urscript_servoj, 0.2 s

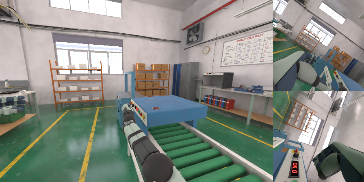R joints 116 -13 -10 32 18 8 -42, 832 -184 1016, 74 -64 -21, 65 58 50, 0, tips 18 37 68, 14 40 105, 5 36 63, -8 34 55. L joints 144 67 95 111 51 5 30, 480 201 1188, 49 -87 -4, -87 -49 -8, 81, tips 13 10 103, 18 -89 104, 3 -89 105, -11 -90 102. Torso joints 477. Camera 143 -25 1268, 94 -28 -17, -29 -96 0
servoj([2.0252, -0.2301, -0.1774, 0.5525, 0.3224, 0.1464, -0.7370]) # right
rq_move(255) # right
set_thumb([0.018, 0.037, 0.068]) # right
set_index([0.014, 0.040, 0.105]) # right
set_middle([0.005, 0.036, 0.063]) # right
set_ring([-0.008, 0.034, 0.055]) # right
servoj([2.5115, 1.1714, 1.6503, 1.9457, 0.8972, 0.0787, 0.5272]) # left
rq_move(0) # left
set_thumb([0.013, 0.010, 0.103]) # left
set_index([0.018, -0.089, 0.104]) # left
set_middle([0.003, -0.089, 0.105]) # left
set_ring([-0.011, -0.090, 0.102]) # left
set_torso([0.477])

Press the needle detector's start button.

servoj([1.9820, -0.2276, -0.1264, 0.5270, 0.4114, 0.1755, -0.8760]) # right
set_middle([0.005, 0.036, 0.064]) # right
servoj([2.5111, 1.1724, 1.6502, 1.9470, 0.8967, 0.0791, 0.5274]) # left
